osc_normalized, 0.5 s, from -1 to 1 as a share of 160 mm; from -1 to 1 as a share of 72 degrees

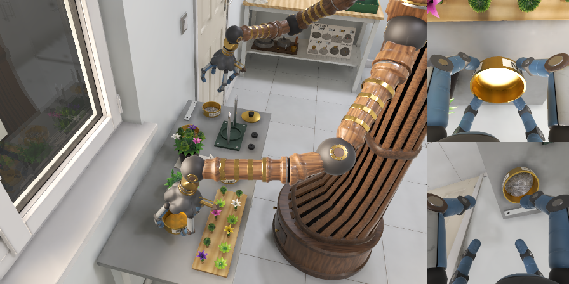R 686 -279 167, 27 -14 -95, 92 33 22, 115, tips 0 -67 179, 67 0 179, 0 67 179, -67 0 179. L 780 545 79, 25 -5 -97, -53 83 -18, 97, tips 0 58 178, 58 0 178, 1 -58 178, -58 0 178. Camera 617 1286 1098, 4 -75 -66, -100 -6 2

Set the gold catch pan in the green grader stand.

[0.000, 0.000, 0.000, 0.000, 0.000, 0.000, -0.18, 0.000, 0.000, 0.000, 0.000, 0.000, 0.000, 0.000, 0.000, 0.000, 0.000, 0.000, 0.000, -0.019, -0.066, 0.720, 0.000, 0.000, 0.000, 0.16, 0.000, 0.000, 0.000, 0.000, 0.000, 0.000, -0.011, 0.002, -0.001, -0.005, 0.007, 0.000]
